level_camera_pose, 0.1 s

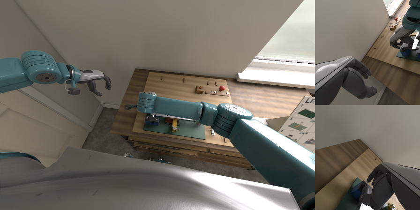R -38 512 316, 0 100 0, 15 0 99, 6, tips 17 31 107, 18 62 108, 7 43 74. L -258 388 329, 0 100 0, -49 0 -87, 33, tips 15 -23 124, 23 -70 126, 7 -71 126. Base. Camera 588, 0 84 54, 100 0 0
R490628329500600500515500599006t500500500i500500500m500500500 L436597332500600500451500413033t500500500i500500500m500500500 B500500500

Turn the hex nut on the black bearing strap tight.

R485628328499600500516500599005t501501500i500499500m500501500 L435597332500600500451500413033
